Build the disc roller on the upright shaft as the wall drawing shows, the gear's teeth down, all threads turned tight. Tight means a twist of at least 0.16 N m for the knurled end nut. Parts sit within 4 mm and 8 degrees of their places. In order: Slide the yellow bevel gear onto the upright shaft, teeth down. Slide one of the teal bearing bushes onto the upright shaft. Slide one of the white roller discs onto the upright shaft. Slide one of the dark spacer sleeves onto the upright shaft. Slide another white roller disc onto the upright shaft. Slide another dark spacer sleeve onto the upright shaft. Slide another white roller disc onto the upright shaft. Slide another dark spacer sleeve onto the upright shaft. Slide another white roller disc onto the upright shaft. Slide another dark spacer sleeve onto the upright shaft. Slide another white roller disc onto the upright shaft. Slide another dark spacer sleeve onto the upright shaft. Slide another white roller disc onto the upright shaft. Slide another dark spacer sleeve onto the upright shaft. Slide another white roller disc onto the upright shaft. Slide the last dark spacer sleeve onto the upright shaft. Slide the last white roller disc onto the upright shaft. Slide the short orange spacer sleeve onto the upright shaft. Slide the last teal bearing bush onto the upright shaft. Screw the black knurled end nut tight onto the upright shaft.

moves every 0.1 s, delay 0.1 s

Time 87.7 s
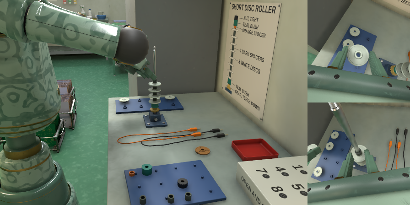C521 R498572506558569542559500419028e487526414 L488580551567570525535500406051e407525591

R502509447500510500500 L509452476500509500500
R508515441500512500500 L509452475500509500500e515475497
R511518438499512500500 L509452476500508500500
R511519437499513500500e490502452 L508452476500508500500
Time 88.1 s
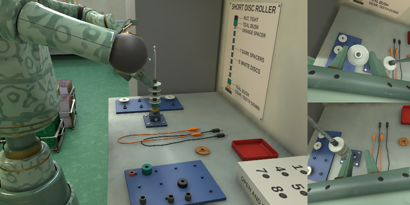C521 R498575484564569534547500412028e486528398 L492560540570570516522500402051e413516590

R511519437500513500500 L508454475500509500500
R511518438500513500500 L509460474500509500500
R511518437499513500500 L510470471500508500500
R510518438499512500500 L511485466499508500500
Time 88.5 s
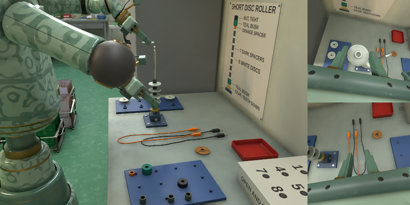C521 R503583457569569522530500404028e480529377 L496540529571570507509500400051e420505587

R510519437500512500500 L512496465499507499500
R510518438500513500500 L510504468500505499500
R509518439499513500500 L507506476500503500500
R509518439499512500500e477488470 L505505485
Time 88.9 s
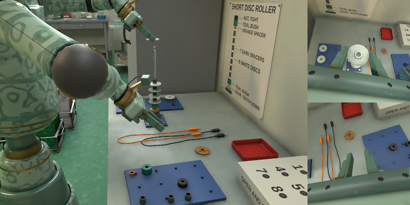C521 R508591429572569508511500401028e469527358 L501537515572570499499500400051e429504579

R510517439500512500500e478487475 L502503492
R509518439500512500500e479489478
R507519445500510500500
R506520454500507500500
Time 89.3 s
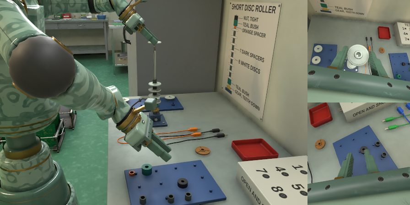C521 R512599402572569495492500400028e459522347 L502539510572570498498500400051e432505576

R504519466499504500500
R501515479
R500508489
hold
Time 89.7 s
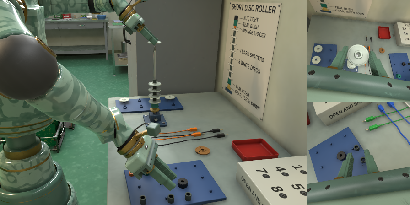C521 R514607387571569489485500401028e454521343 L502539510572570498498500400051e432505576

hold
hold
R500500500
R500501500
R500505501 L500502500
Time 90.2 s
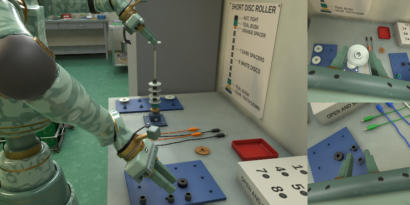C521 R514608386571569489485500401028e454521343 L502539510572570498498500400051e432505576

R500509501 L500505500
R499515501 L500510500
R499518501 L500515500
R500515500 L499523500
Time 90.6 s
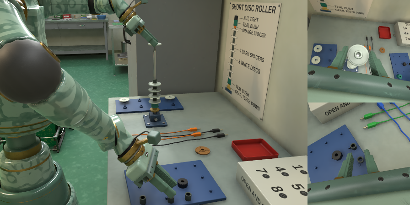C521 R514612386571569489485500401028e456524345 L502541510572570498498500400051e432506576

R500510500501500500485 L499531500
R499505500 L499540500
L499546500
L499545500
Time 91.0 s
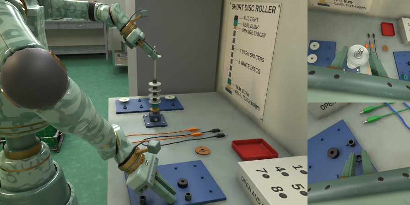C521 R514617386572569490485500401016e457526347 L502555510572570498498500400051e432515576

R499501500500500501495 L499539500
L499527500
R499500500 L499514500500501499512
R499496500 L499506499
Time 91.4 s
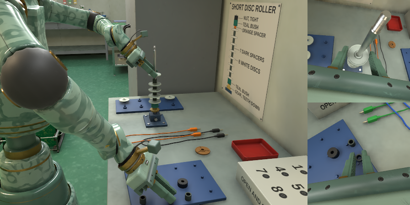C521 R514617386571569490485500401016e457526347 L502571511572570498498500400051e430525575

R499491501 L500501500500500500500
R500480507500499500500
R499472514500498499500 L499499500
R498466528500496499500 L495497500
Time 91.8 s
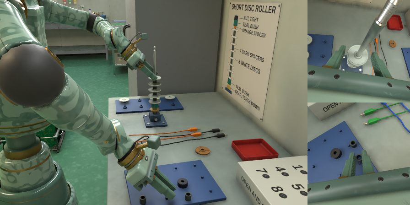C521 R514613388571570490486500401016e456524345 L502573510572569498497500400063e430526575

R497464540500493500500e508492504 L490493501
R497463547500492500500 L480489501
R497464550500492500500 L471488503500499500500
R496465552500491500500 L470492510500498500500
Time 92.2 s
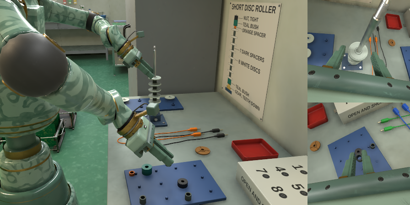C521 R513597403572569497495500400016e458521346 L497570511572569498497500400063e428525577

R496464552500491500500 L474497520500496500500
R496465552500491500500 L484505534500494500500
R496464552500491500500e527495529 L494512544501491500500
R495464552500492500500 L502518547500490501500
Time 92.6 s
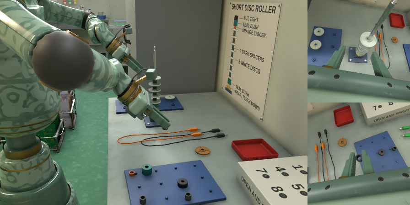C521 R511582426571570507509500400016e468521355 L487569519572569502503500400063e419524584

R495464553500492500500 L507522546500489501500
R496464552500491500500 L511527542500488500500
R496464551500491500500 L515531537500487500500
R495464551501491500500 L517534535501487500500
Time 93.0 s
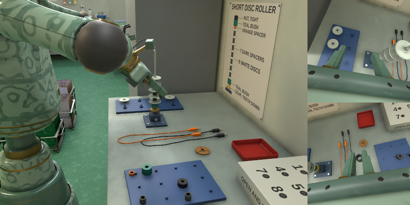C521 R509566449570570516522500403016e480518370 L490579539570570514520499402063e411526589

R495464551501491499500 L518535534501487500500
R495464551500491499500e515477541 L517535533500487500500
R495464552500491500500 L516536533500488500500
R494465552501491500500 L512533531500491500500e507510491
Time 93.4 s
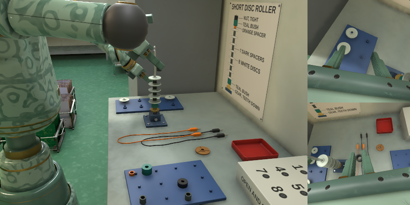C521 R507550472568569525535499406016e488510389 L498594555566570528539500408063e412532586

R494466551501491500500 L508529528500494499500e504507494
R494473549500490500500 L504521520500497499500
R494482546500489500500 L501513512
R495493540501490500500 L500505505
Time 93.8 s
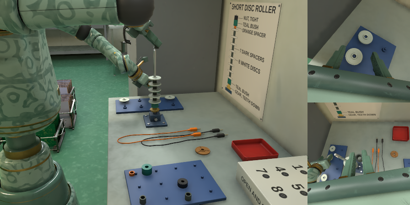C521 R504536495563570534548499412016e490501407 L502607567563569534548500412063e414536583

R496503532501491500500
R498506521
R499505511501498499500
R499503504
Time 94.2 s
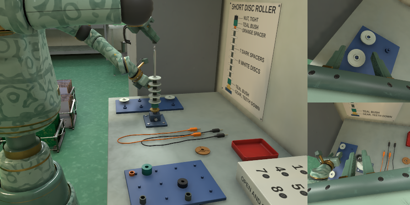C521 R503536509558570541558500419016e489503417 L502609568563569534548500412063e414537583

hold
R500500500
hold
hold
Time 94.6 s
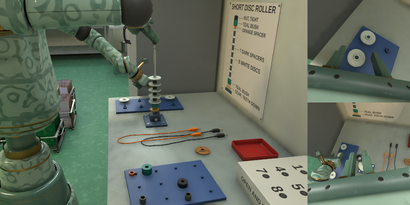C521 R503536510558569542559500419016e489504418 L502608568563569534548500412063e414537583

hold
hold
hold
L500499500
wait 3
R500502499 L500504499
R500505499 L500510499
R500509499 L500515500
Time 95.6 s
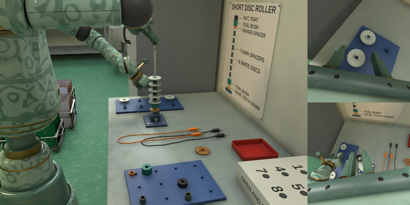C521 R503537510558569542559500419016e489504418 L503610568563569534548500412063e414537582

R499514500 L499518500
R499521500 L499515500
R499527500 L499509499500500500485
R499536499 L499504500
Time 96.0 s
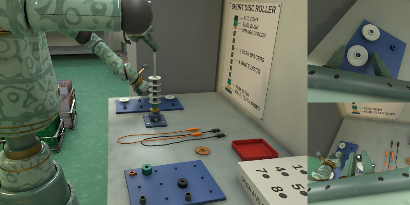C521 R503545510558569542559500419016e489508418 L503616568563569535548500412060e415540580

R499543499500499500500
R499544499
R499537499 L500501500500500501496
R499526500
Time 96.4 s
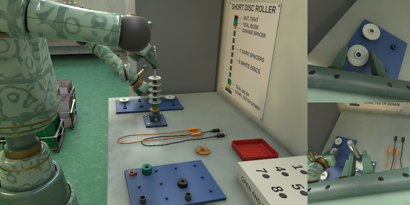C521 R503563510558569543559500419016e488519417 L503617568563569535548500412050e415541579

R499514499500500500512
R499506500 L499497500
L499490499
L500477497
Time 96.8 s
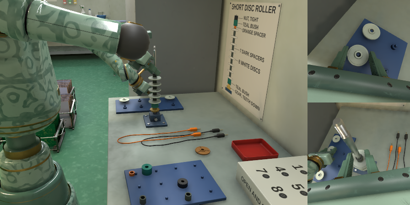C521 R503569510558569543559500419028e487524417 L502616568563570535548500412050e415541580

R499498499 L499467493500501500500
R496496497 L498460486500502500500
R493493493 L496455481500503500500
R488490485500501500500 L496452477500503500500
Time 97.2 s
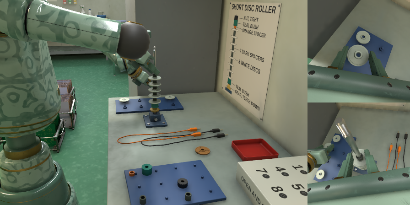C521 R502568510558569543559500419028e487523417 L502601563564570533546500411050e414535584

R486490476500503500500 L496453475500503500500e504481506
R493497464500506500500 L496452474500504500500e506480504
R502507452500508501500 L495451474500504500500e506481503
R510516445500510500500 L496452474500505500500e506481502
